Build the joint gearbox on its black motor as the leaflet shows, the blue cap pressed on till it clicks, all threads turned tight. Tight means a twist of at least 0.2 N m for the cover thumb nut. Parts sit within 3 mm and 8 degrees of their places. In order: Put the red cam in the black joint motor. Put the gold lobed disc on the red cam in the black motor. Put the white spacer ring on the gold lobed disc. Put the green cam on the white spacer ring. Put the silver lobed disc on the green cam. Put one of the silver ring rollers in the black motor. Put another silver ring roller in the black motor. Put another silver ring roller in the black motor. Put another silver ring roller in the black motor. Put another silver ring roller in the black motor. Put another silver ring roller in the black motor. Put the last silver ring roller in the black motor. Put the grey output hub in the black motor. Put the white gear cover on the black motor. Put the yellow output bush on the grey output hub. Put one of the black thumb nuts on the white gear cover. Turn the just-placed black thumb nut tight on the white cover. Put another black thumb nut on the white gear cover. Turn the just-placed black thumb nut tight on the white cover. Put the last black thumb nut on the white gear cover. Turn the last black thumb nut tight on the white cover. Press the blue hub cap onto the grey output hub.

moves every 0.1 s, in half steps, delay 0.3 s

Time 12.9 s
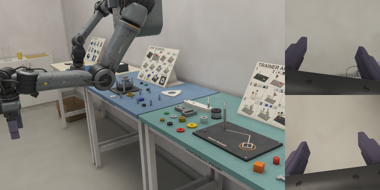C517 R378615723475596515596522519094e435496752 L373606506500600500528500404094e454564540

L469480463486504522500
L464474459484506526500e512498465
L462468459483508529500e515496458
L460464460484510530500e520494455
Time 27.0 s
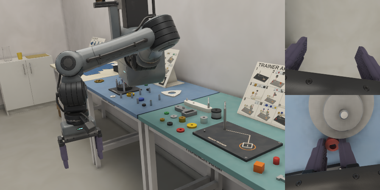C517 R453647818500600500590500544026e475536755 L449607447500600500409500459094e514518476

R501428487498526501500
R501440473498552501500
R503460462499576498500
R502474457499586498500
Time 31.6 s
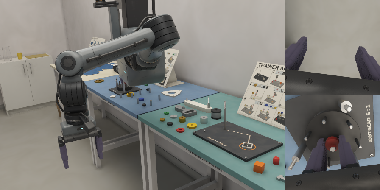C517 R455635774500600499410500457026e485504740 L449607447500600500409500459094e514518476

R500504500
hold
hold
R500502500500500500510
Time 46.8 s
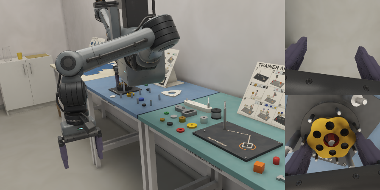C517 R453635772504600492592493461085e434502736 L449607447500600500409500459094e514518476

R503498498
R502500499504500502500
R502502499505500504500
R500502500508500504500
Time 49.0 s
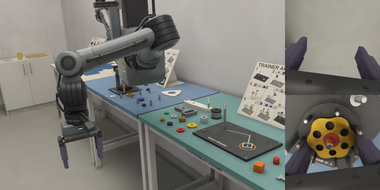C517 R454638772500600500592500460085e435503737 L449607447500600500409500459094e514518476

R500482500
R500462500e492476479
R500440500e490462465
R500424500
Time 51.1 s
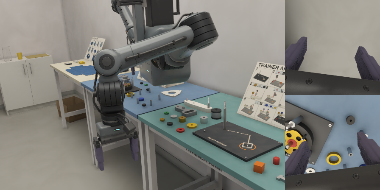C517 R487618766500600500591500459092e466490719 L478607441500600500408500460094e542518469

hold
hold
hold
hold
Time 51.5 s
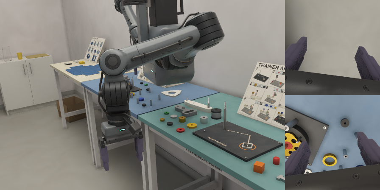C517 R489618766500600500591500459092e470490719 L479607441500600500408500461094e545518469

R467498494500494500460
R433496484500486500500
R411498474500482500500
R405502468500480500500
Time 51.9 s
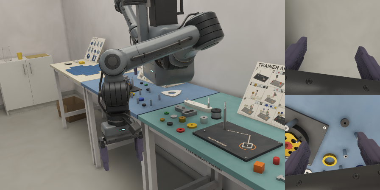C517 R489618766500600500591500459092e470490719 L480607441500600500408500460094e545518469

R415504469500482500500e482490474
R430506469500486500500e540480499
R436508467500486500500e569480515
R428512460500484500500e531494510
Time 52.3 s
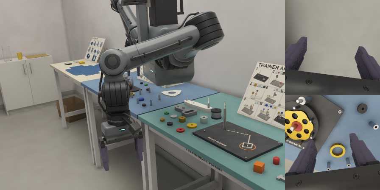C517 R472618760500600500596500471057e464488712 L480607440500600500408500460094e545518469

R417520451500482500500e505506514
R416532442500480500500e507520531
R425544440500480500500e513536550
R440556449500484500500e509554562
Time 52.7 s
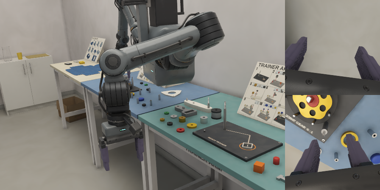C517 R456620753500600500598500482052e471485713 L480607441500600500408500460094e545519469

R453562460501490502500e489560554
R473558475501494502500
R489548488
R498528497
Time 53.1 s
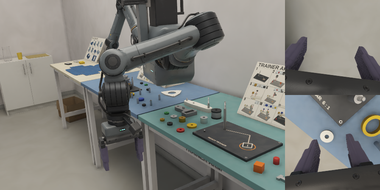C517 R439629740501600500600499497052e473493723 L480607441500600500408500460094e545518469

hold
hold
R500500500
R500502500
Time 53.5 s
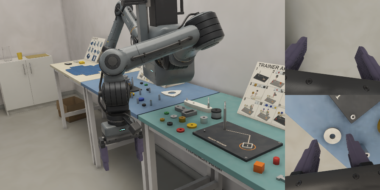C517 R436639737500600500600500499052e469501729 L480607440500600500408500460094e545518469

R500516500
R501530502
R502534499
R500530500
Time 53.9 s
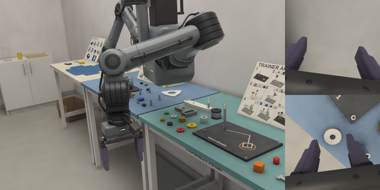C517 R435640737500600500600500499052e469502729 L480607440500600500408500460094e545518469

R498518501
hold
hold
R502500499499500498460
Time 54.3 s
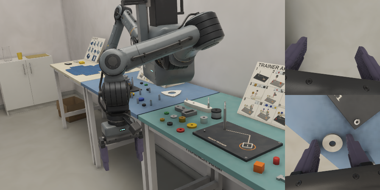C517 R436647737500600500600500499052e467507732 L480607440500600500408500460094e545518469

R502500499499500498460
R500500500500500500460
R500500500500500500460
R500500500500500500490
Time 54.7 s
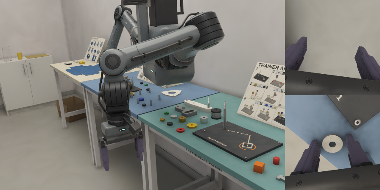C517 R436647737500600500600500499052e467508732 L480607440500600500408500460094e545518469

R500500500500500500490
R500500500498500501490
hold
hold
hold
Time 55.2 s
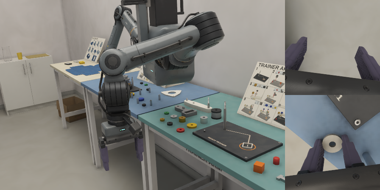C517 R436647737500600500600500499036e467508732 L480607440500600500408500460094e545518469

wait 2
R500472500
R501442502
R505422514
R514412527e532430456
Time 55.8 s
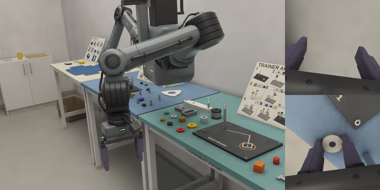C517 R436647737500600499600500499036e467508733 L480607440500600500408500460094e545518469

R523418547
R530434564
R539454580
R543470587
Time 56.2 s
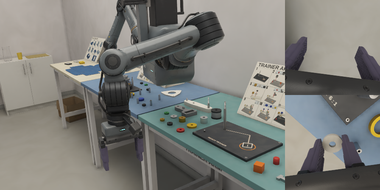C517 R438629741500600500600500499036e473495725 L480607440500600500408500460094e545518469

R546488590
R543504590
R536520577
R529530560
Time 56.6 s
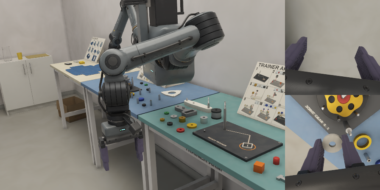C517 R447619759500600499600500499036e480489722 L480607441500600500408500460094e545518469

R518536536
R510538518
R505524507
hold
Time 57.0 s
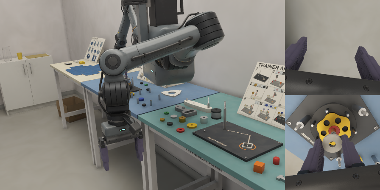C517 R454624775500600499600500499036e481495728 L480607441500600500408500460094e545518469

hold
hold
hold
R498504497
R497508495
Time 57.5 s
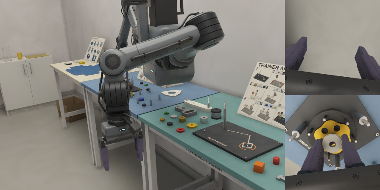C517 R455628776500600499600500499036e481499731 L480607441500600500408500460094e545518469

R498510494502500499500
R498510494
R499508496
R500508500
hold
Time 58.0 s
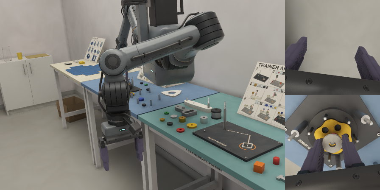C517 R454630775500600500600500499036e480500732 L480607441500600500408500460094e545518469

hold
hold
R500506500
R500514500
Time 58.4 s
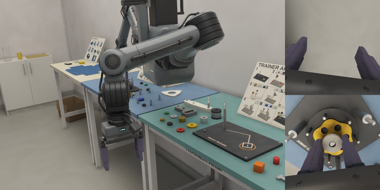C517 R454631775501600500600499499036e480501732 L480607440500600500408500460094e545518469

R500516500
R500516500
R500512500
R500508500
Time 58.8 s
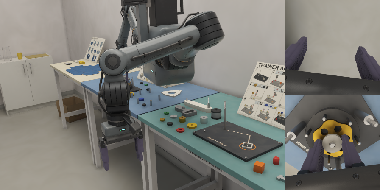C517 R454633775501600500600499499036e479502733 L480607440500600500408500460094e545518469

hold
R500502500
hold
hold
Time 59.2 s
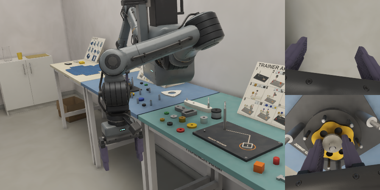C517 R454636775500600500600500499036e479504734 L480607441500600500408500460094e545518469

R500502500500500500511
hold
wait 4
R500486500
R500464500
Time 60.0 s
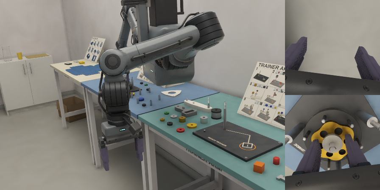C517 R454636775500600500600500499047e479504734 L480607440500600500408500460094e545518469

R504442502
R513428508e512452465
R532432522500500500495
R557448533
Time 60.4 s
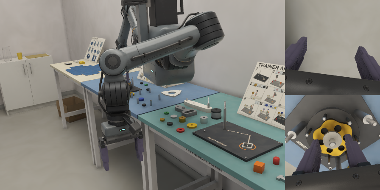C517 R454630775500600500600500499047e480501733 L480607440500600500408500460094e545518469

R574468544
R583488549
R586506550
R583522549
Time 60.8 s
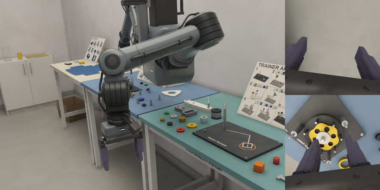C517 R464617780500600500600500499047e484493726 L480607440500600500408500460094e545518469

R579538547
R571552543
R557562533
R540568523
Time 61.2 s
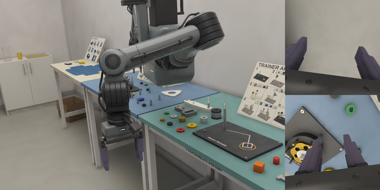C517 R480619790500600500600500499042e490496731 L480607441500600500408500460094e545518469

R525562515
R510550508
R504534502
hold
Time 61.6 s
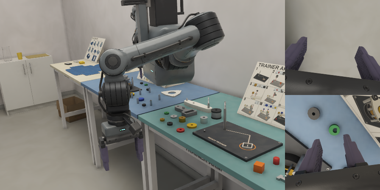C517 R494634798500600500600500499042e494508739 L480607441500600500408500460094e545518469

R500502500
hold
hold
R500516500
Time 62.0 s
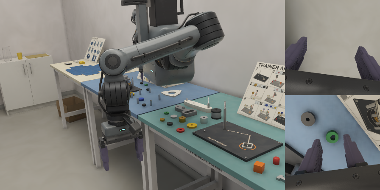C517 R495640799500600500600500499042e494514742 L480607440500600500408500460094e545518469

R500530500
R499534498
R498528501
R498516501
hold
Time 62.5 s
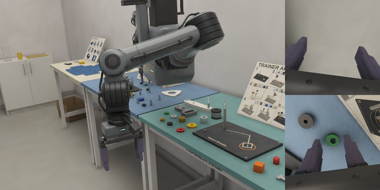C517 R495644799500600500600500499042e493516743 L480607440500600500408500460094e545518469

hold
R500500500500500500460
R500500500500500500460
R500500500498500501460
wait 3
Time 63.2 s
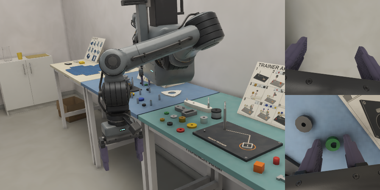C517 R495647799500600500600500499042e493519744 L480607440500600500408500460094e545518469

hold
hold
R500500500502500499473
hold
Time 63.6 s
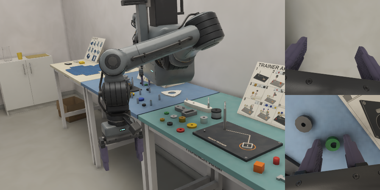C517 R495647799500600499600500499041e493520744 L480607440500600500408500460094e545518469

hold
hold
hold
hold
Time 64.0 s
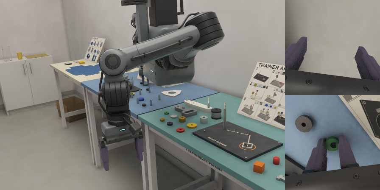C517 R494647799500600500600500499026e493519744 L480607440500600500408500460094e545518469

R500472500
R499442498
R487420492498508501500
R469412483498518501500
R449420472500530500500
R432436462500540500500
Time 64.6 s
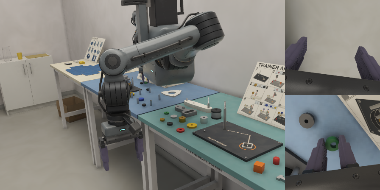C517 R494641799500600500600500499026e494514742 L480607440500600500408500460094e545518469

R421454453497548499500
R414470450497552499500
R411488450500554500500
R414504450500552500500e488496496
